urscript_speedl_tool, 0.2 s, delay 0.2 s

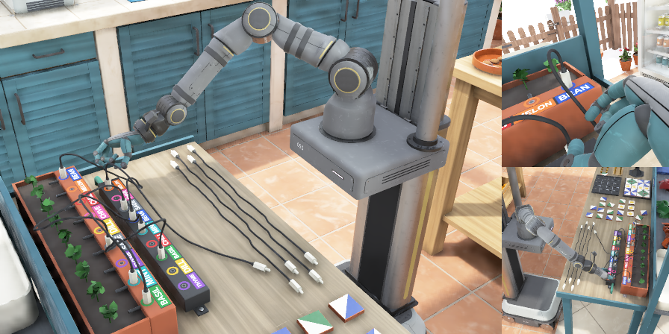R -347 756 1161, -23 56 -80, -96 0 28, 14, tips 14 20 91, 14 59 92, 5 36 62. Base. Camera 841, 0 54 84, 100 0 0

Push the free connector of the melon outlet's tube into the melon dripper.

speedl(in_tool([0.142, -0.119, -0.097, 0.11, 0.27, -0.55]), a=5)
rq_move(134)
set_thumb([0.001, -0.009, 0.008])
set_index([0.001, 0.007, 0.008])
set_middle([0.000, 0.000, 0.000])
set_base([0.000, 0.000, 0.00])
